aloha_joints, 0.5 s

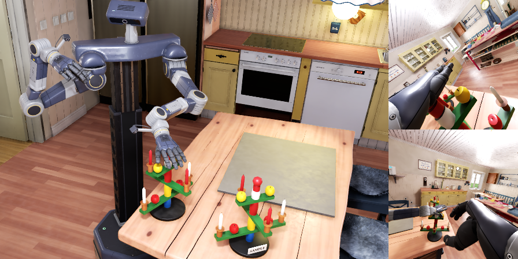R joints 89 75 -18 112 112 -91 33, 337 -303 473, 35 58 -74, 91 0 42, 46, tips 15 16 125, 23 77 126, 6 78 126, -10 40 66, -21 39 59. L joints -8 78 -71 50 14 -57 64, 722 -105 223, 47 -5 -88, -88 10 -47, 29, tips 55 -104 74, 27 -144 97, 5 -153 102, -18 -145 97, -40 -123 85. Torso joints 693. Base. Camera 1888 -604 1063, -79 41 -46, 44 90 4
[-0.141, 1.358, -1.247, 0.878, 0.239, -0.990, 1.112, 0.31, 0.055, -0.104, 0.074, 0.027, -0.144, 0.097, 0.005, -0.153, 0.102, -0.018, -0.145, 0.097, -0.040, -0.123, 0.085, 1.550, 1.317, -0.322, 1.951, 1.955, -1.583, 0.569, 0.48, 0.015, 0.016, 0.125, 0.023, 0.077, 0.126, 0.006, 0.078, 0.126, -0.010, 0.040, 0.066, -0.021, 0.039, 0.059, 0.693, 0.000, 0.000, 0.000]

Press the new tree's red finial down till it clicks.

[-0.148, 1.311, -1.290, 0.836, 0.200, -0.932, 1.176, 0.31, 0.056, -0.104, 0.074, 0.027, -0.144, 0.097, 0.005, -0.153, 0.102, -0.018, -0.145, 0.098, -0.040, -0.123, 0.085, 1.540, 1.319, -0.335, 1.940, 1.942, -1.578, 0.562, 0.48, 0.015, 0.016, 0.125, 0.023, 0.077, 0.126, 0.006, 0.077, 0.126, -0.010, 0.041, 0.065, -0.021, 0.040, 0.059, 0.692, 0.000, 0.000, 0.000]
